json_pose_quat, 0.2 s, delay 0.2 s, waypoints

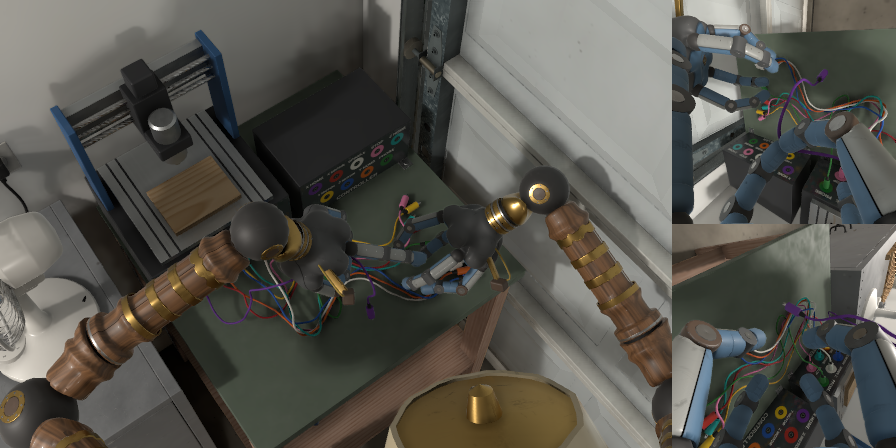R 667 -49 960, -13 75 -64, 62 57 54, 61, tips 0 -40 179, 41 0 179, 0 40 179, -40 0 179. L 641 76 1084, 26 -45 -86, -92 16 -36, 0, tips 0 7 164, 129 0 171, 0 -8 164, -116 0 177. Base. Camera 4 114 2301, 50 -2 -87, -9 -100 -3
{"right": {"position": [0.667, -0.049, 0.960], "rotation": [0.194, -0.273, -0.865, -0.375], "gripper": 0.061, "thumb": [0.000, -0.040, 0.179], "index": [0.041, 0.000, 0.179], "middle": [0.000, 0.040, 0.179], "ring": [-0.040, 0.000, 0.179]}, "left": {"position": [0.641, 0.076, 1.084], "rotation": [0.035, 0.589, -0.762, 0.265], "gripper": 0.000, "thumb": [0.000, 0.007, 0.164], "index": [0.129, 0.000, 0.171], "middle": [0.000, -0.008, 0.164], "ring": [-0.116, 0.000, 0.177]}, "base": [0.000, 0.000, 0.000]}

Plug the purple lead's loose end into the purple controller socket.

{"right": {"position": [0.669, -0.019, 0.950], "rotation": [0.251, -0.162, -0.908, -0.293], "gripper": 0.062, "index": [0.040, 0.000, 0.179], "middle": [0.000, 0.041, 0.179]}, "left": {"rotation": [0.035, 0.589, -0.762, 0.266], "thumb": [0.000, -0.001, 0.156], "middle": [0.000, 0.005, 0.153], "ring": [-0.115, 0.000, 0.177]}, "base": [0.000, 0.000, 0.001]}
